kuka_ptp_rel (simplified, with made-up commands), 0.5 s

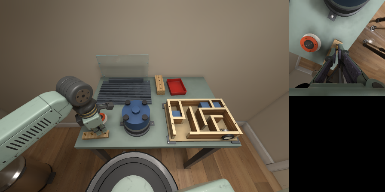R joints -96 98 76 142 74 93 26, 491 117 69, 0 0 -100, -96 -29 0, 4. Torso joints 616. Base. Head -14 49. Camera 232 -19 543, 64 -16 -75, -24 -97 0

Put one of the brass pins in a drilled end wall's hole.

PTP_REL {A1 6.39, A2 8.87, A3 -15.12, A4 -4.30, A5 -16.90, A6 3.56, A7 -7.14}
GRIP(0.2)
